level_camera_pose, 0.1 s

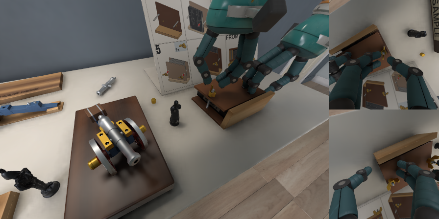R 245 173 251, -30 95 -5, -94 -30 -18, 56, tips 0 -37 145, 12 37 147, -12 35 146. L 112 134 233, 0 100 0, -100 0 5, 13, tips 0 15 146, 12 -14 147, -12 -14 146. Base. Head 15 45. Camera 226, 0 71 71, 100 0 0
R561543313470595495406470482056t500500500i500500500m500500500 L528534308500600500400500505013t500500500i500500500m500500500 B500500500 E500500

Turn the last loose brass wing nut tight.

R562548312474596495405474483041i500494501m500493500 L529536308499600501405499531013i500499500 E501500
